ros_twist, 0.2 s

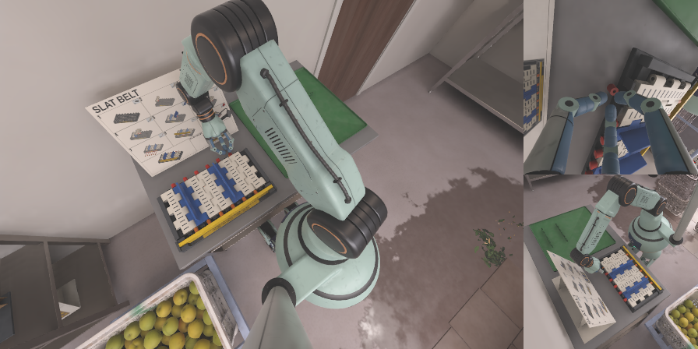R 420 95 841, -44 -4 -90, -89 19 42, 13, tips 0 -15 147, 13 7 147, -12 7 146. Base. Head -34 68. Camera 22 178 1481, 32 -21 -92, -55 -83 0

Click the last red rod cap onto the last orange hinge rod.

twist: {linear: {x: -0.011, y: 0.003, z: -0.006}, angular: {x: 0.00, y: -0.43, z: -0.36}}
gripper: {position: 0.013}
thumb: {thumb_x: 0.000, thumb_y: 0.000, thumb_z: 0.000}
index: {index_x: 0.000, index_y: 0.000, index_z: 0.000}
middle: {middle_x: 0.000, middle_y: 0.000, middle_z: 0.000}
cmd_vel: {linear: {x: 0.000, y: 0.000}, angular: {z: 0.00}}
head: {pan: 0.00, tilt: 0.00}
